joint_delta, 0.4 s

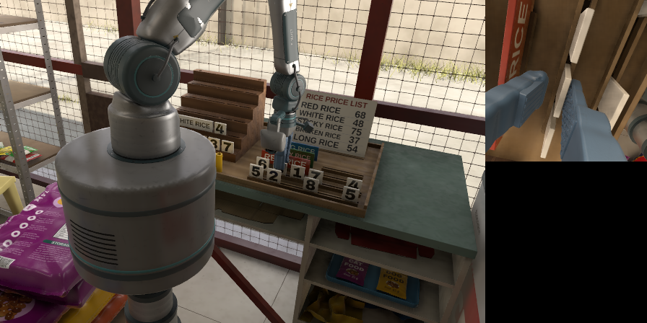R joints 30 42 126 0 12 -120, 396 -209 53, 0 0 -100, -100 -1 0, 20. Torso joints 261. Base. Camera -620 -513 594, 82 35 -45, 41 -91 5

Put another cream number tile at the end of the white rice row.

R499514496500488500500 B500500500
